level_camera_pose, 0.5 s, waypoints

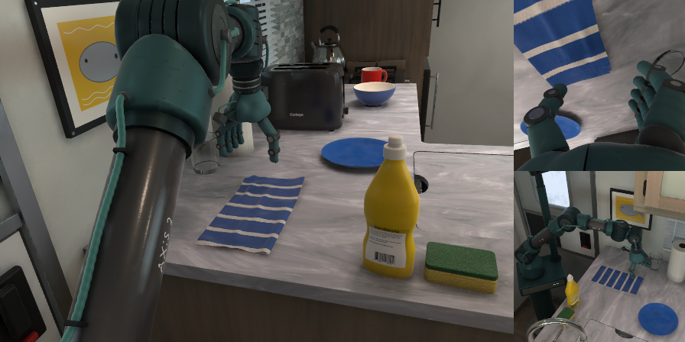R -39 332 853, -2 99 13, -82 -9 57, 99, tips 0 -60 145, 35 59 147, 12 58 147, -12 58 147, -35 58 147. Camera 1331, -3 41 91, 100 8 0
R490583463498599513418491557099t500500500i500500500m500500500r500500500l500500500

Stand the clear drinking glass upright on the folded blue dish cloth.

R484575468489595529401488501100t500499500m500500499r500501500
